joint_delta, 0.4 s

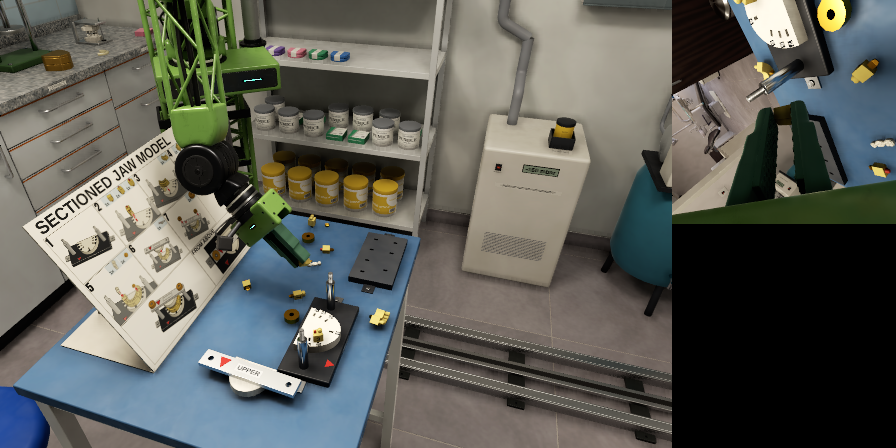R joints 5 55 108 111 39 -62, 948 66 958, 49 54 -68, -54 -43 -73, 14. Torso joints 816. Base. Camera 1601 -105 1513, -77 28 -57, 34 94 -1

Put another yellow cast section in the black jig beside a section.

R509511471471529357486
